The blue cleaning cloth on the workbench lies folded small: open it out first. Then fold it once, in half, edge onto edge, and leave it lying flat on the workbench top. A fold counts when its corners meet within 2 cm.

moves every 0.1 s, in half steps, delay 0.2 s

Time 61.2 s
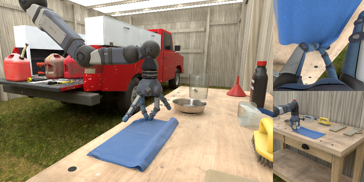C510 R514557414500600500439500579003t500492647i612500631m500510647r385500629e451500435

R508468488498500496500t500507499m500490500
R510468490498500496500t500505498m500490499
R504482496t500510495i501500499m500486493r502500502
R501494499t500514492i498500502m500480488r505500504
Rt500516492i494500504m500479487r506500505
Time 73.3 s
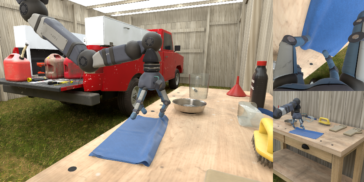C510 R516550408501600499420501560051t500462647i611500632m500529646r389500632e454505431

Rt500518492i499500500m500471486r501500500
R499500499t500501500i503500497m500501501r497500497
R494500495t500498502
R490498490500500497500i504500496m500517507r496500496
R485498486498500496500i504500496r496500496
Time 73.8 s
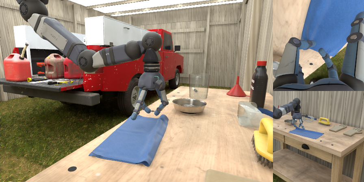C510 R516550408501600499420501560023t500476644i609500634m500515642r391500634e454505431

R483498484497500494500
R481498482495500490500i504500497r496500497
R481498482495500487500
R480498484495500490500
R483498484496500493500i504500496r496500496
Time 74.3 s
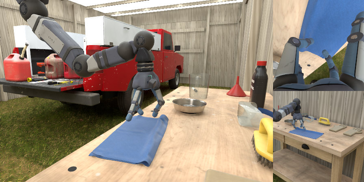C510 R512550403508600497420508560040t500472646i610500634m500528647r390500634e450510430

R487498488496500493500
R493500493i504500497r496500497
R497500497i502500498r498500498
Ri504500496r496500496
Ri502500498r498500498
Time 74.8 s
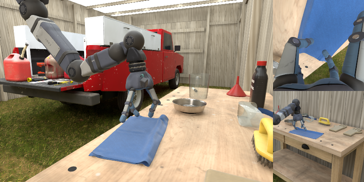C510 R508549400514599494421515559040t500472646i612500631m500528647r388500631e444515430

hold
R500504500
R500510500503500506500
R500516500506500514500
R503520500509500517500
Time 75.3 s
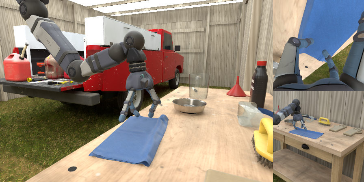C510 R508550400513599494421514559040t500472646i615500629m500528647r385500629e444515430

R503522500508500515500
R501522499505500510500
R500520500503500506500
R500514500
R503508497500502500500
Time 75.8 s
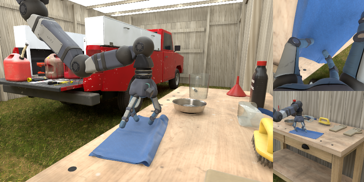C510 R508556400501600500420501560040t500472646i615500629m500528647r385500629e449510428

R508504494500504500500
R515502490500508500500
R522502485499512499500
R526502481499516499500t500500501
R529502481500516500500
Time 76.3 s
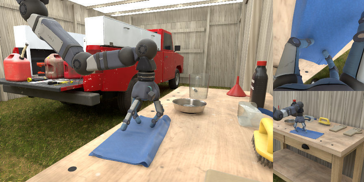C510 R511557399500600501423500564040t500472646i615500629m500528646r385500629e451507427

R528502482500514500500
R522500485500512500500
R515496490499508499500t500498501
R511488497499504499500
R506478505t500503500m500497500
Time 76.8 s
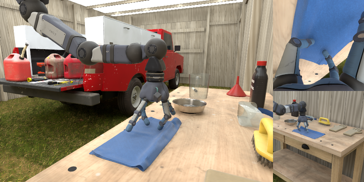C510 R517557394500600500432499573039t500473647i615500629m500528647r385500629e457497423

R505470513t500505498i499500501m500494498r501500501
R503472523500496500500t500518492i495500504m500476489r505500504
R508480535t500502500i500500501m500498500r500500501
R511488546501496501500t500502500m500497500
R513492556500494500500t500508497i497500503m500489495r503500503
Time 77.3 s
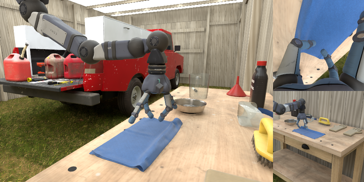C510 R519551397500600500431500573016t500483643i613500631m500515642r387500631e458496424

R513496553500494500500t500496502i502500499m500505503r498500499
R508498544
R506498528500498500500
Rt500497501
hold
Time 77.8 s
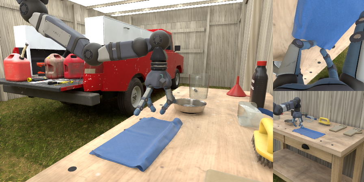C510 R522549410500600500429500570025t500479646i614500630m500520646r387500630e459498431

Rm500501500
hold
R497502503500496500500
R492508506500490500500
R483514512501484501500
R476520516500478500500
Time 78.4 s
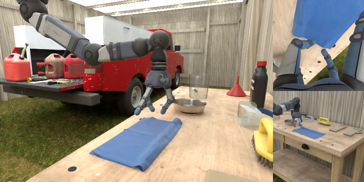C510 R522549411500600500428500569030t500477647i613500630m500523647r387500630e459499432

R475524515500476500500
R481526512500482500500
R490520507500490500500
R496516504
R497510500500498500500
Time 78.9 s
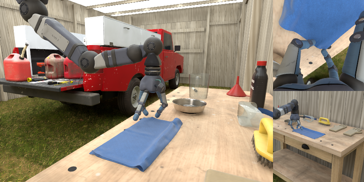C510 R517555415500600500416500555030t500477647i613500630m500523647r387500630e454507434

hold
R501500499
hold
R500500500
hold
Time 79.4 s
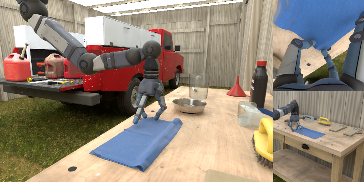C510 R516557415500600500415500553030t500477647i613500630m500523647r387500630e453508435

R500500500t500503500m500497500
R504500498t500505500m500495500
R506500497t500505500m500495500
R506500497t500505500m500495500
R504502496t500505500m500494500
R506500497t500505500m500494500
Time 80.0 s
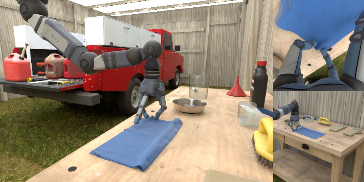C510 R517557415500600500415500553021t500482647i613500630m500519647r387500630e454507435

R506500497t500505500m500494500
R506500497t500505500m500494500
R504500496t500505500m500494500
Rt500505500m500494500
R504490498t500505500m500493499
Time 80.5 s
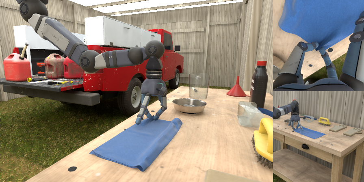C510 R518557414500600500415500553006t500489647i613500630m500511647r387500630e455505434

R510470495500500497500t500506499m500492499
R511466494t500507499m500490501
R504480496t500505498m500491499
R501494499t500509496i499500500m500487492r500500499
Rt500513493i497500503m500479488r503500503
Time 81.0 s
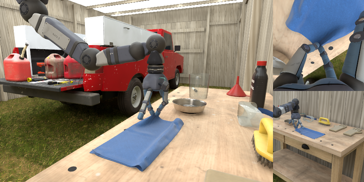C510 R520552413502600500415501553000t500493649i613500630m500509652r387500630e457503433

Rt500515492i494500505m500478487r507500505
Ri493500505m500476488r507500505
Rt500511494m500477488r505500504
Rt500504496i500500499m500487492r499500500
Rt500493498i507500494m500501494r493500495
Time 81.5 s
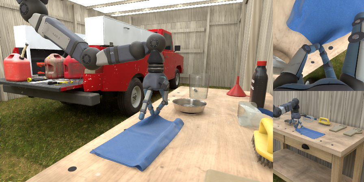C510 R520551413502600500415501553000t500495648i606500637m500509652r394500636e457503433

Rt500487499i510500492m500510495
Rt500486500m500511495r496500497
Rr496500497
Rt500497500m500505500r496500496
Ri501500499
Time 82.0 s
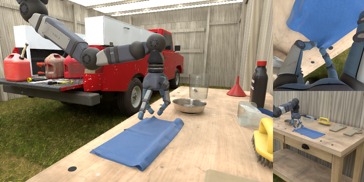C510 R520551413502600500415501553018t500482646i613500630m500516646r389500633e457503433

R500496500t500497500m500504501r496500496
R500486497500502500500t500493500m500507500r498500498
R501476493500504500500t500490500m500510500
R504464484500506500500t500489500m500511500
R505458477500508500500t500489500m500512500
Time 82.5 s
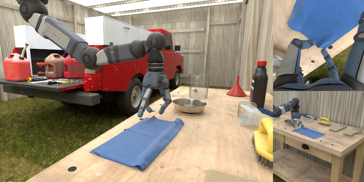C510 R520549412502600500416501554031t500476646i614500629m500523646r389500633e457502433

R508460469500508500500t500489500m500512500r497500498
R510466463500508503500t500489500m500512500
R512468459500508503500t500489500m500512500r496500496
R513470460500508500500t500489500m500512500r497500497
R509478467500506500500t500489500m500512500
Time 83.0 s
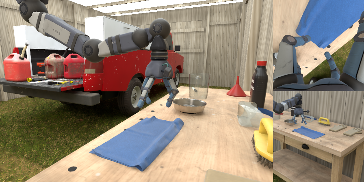C510 R522539404500600500420500560065t500459646i615500629m500540646r388500632e461495428

R505484477500504500500t500489500m500512500
R504492490t500491500m500510500r499500499
Rt500494500
hold
hold
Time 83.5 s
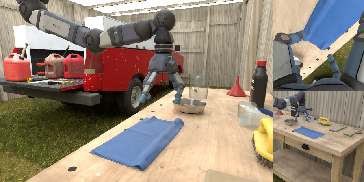C510 R524535398501600500422500563098t500443646i615500629m500557646r386500629e464486424

R500502500
R500514500e500510500
R499530501e500526500
R497544500e500536500
R500540500e500534500
R501530499e501530499
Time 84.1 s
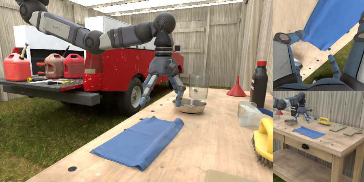C510 R524538398500600500422500563101t500441646i615500629m500558646r385500629e463488424

R500528500500500500500e501532499
R500534500e501534499
R500530500e501534499
Re503522500
hold
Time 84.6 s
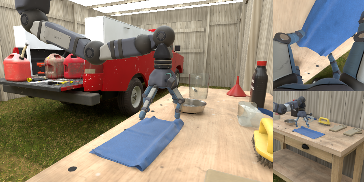C510 R524548398500600500422500563101t500441646i615500629m500558646r385500629e463498424

hold
hold
hold
R509504514500500503500t500502500m500498500
R519506529t500505500i499500501m500494500r501500501
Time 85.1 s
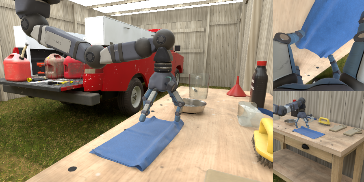C510 R524550398500600500422500563101t500441646i615500629m500558646r386500629e464500424

R525502537501500501500t500502500i500500501m500498500r499500500
R521504533501498501500t500504500i499500501m500494500r501500501
R513506518500498503500t500499500i501500500m500501500r501500500
R504510507r501500500
R500514500501500501500i502500498r496500497
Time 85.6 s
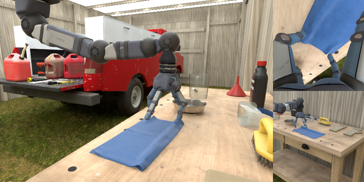C510 R529551406498600501422498562093t500445646i613500630m500554646r386500630e467496427

R496518502i501500499r496500496
R496516502
R494516503r499500499
R494516503
R494516503
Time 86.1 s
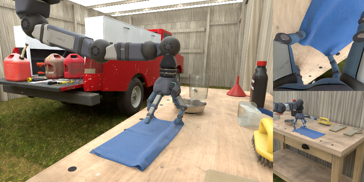C510 R528555406497600501422497562096t500444646i615500629m500556646r386500629e467495428

R496512502
R496510502
R496510502
hold
hold
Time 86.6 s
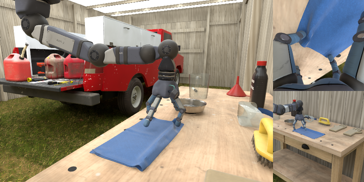C510 R528557407498600501422498562096t500444646i615500629m500556646r386500629e466499428

hold
R493508502t500496501m499504501
R492508503t500492501m499508501
R490508505t500490501m499509501
R490508505502498504500t500491500m500508499
R490510505t500492500m500506499
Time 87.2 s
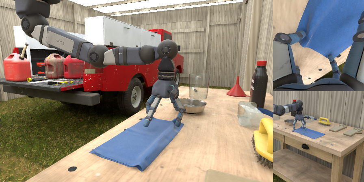C510 R527557407498600500422498562100t500442647i615500629m500559647r386500629e465500428

R492510503501498501500
hold
R493508502
Rt500501500m501500500
Rt500507500i498500502m501491501r502500502
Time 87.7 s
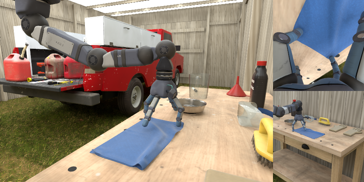C510 R526557407499600500421499561114t500435647i615500629m499565646r386500629e464503429

Rt500515500i494500505m500482500r506500505
R496506502498500493500t500521499m500472499
R494504503494500480500t500517499i494500505m500478498r506500505
R494502503491500475500t500508499i494500505m500488499r506500505
R496500499491500475500t500509499i494500505m500490499r506500505
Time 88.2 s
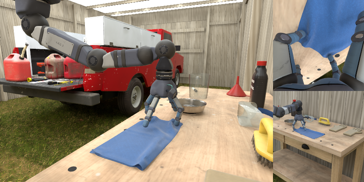C510 R526557407501600499421501561091t500447647i610500633m500554646r390500633e463506429

R497486497492500476500i493500505m500495501r507500505
R497470497492500479500t500495501i506500495m500509503r491500492
R497452494492502482500t500488501i507500494m500515502r489500491
R497464494495502487500t500485501i508500494m500517501
Rt500487500i507500494m500514500
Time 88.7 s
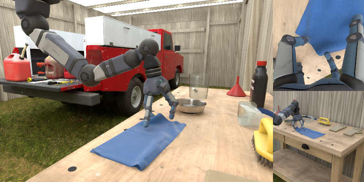C510 R526553407522597492423522560064t500460646i604500638m500539646r396500638e454520432

Rt500488500m500512500
R500500500
hold
hold
R500496500
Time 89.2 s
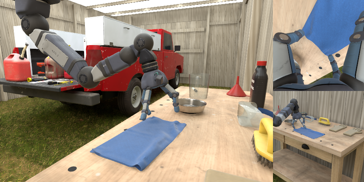C510 R525548406528596490425528560106t500439647i613500630m500561647r385500629e453521432

R500488500e500488500
R500474500e499474501
R500462500e500462500
R500454500e503456500
R500450500e503454500
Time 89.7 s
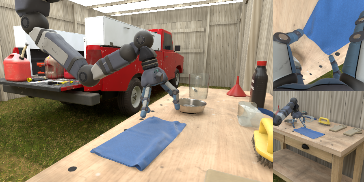C510 R525545406528596490425528560109t500437646i613500630m500562647r385500629e453519432

R500452500e501456499
R500460500e500460500
R500462500e500462500
R500462500e500462500
R500460500e500460500
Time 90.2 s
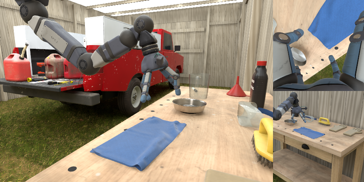C510 R525532406527596490425528560109t500437646i613500630m500562647r385500629e454507432

R500460500e500460500
R500460500e500460500
R500462500e500460500
R501462499e499460501
R500464500e499462501
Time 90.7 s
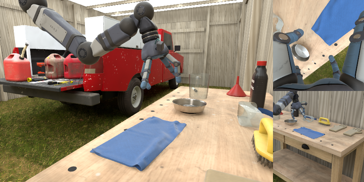C510 R525522406527596490425528560109t500437646i613500630m500562647r385500629e454496432

R500472500e496466502
R500484500e496478502
hold
hold
hold
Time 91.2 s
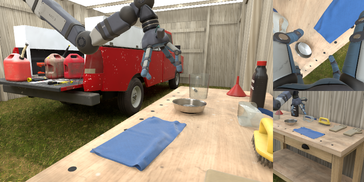C510 R525513406528596490425528560109t500437646i613500630m500562647r385500629e453486432

hold
hold
hold
hold
hold
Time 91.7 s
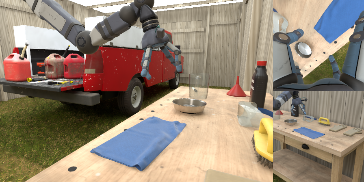C510 R525513406528596490425528560109t500437646i613500630m500562647r385500629e453487432

hold
hold
hold
hold
hold
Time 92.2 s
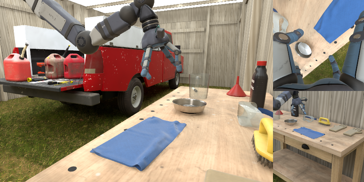C510 R525513406528596490425528560109t500437646i613500630m500562647r385500629e453487432

done
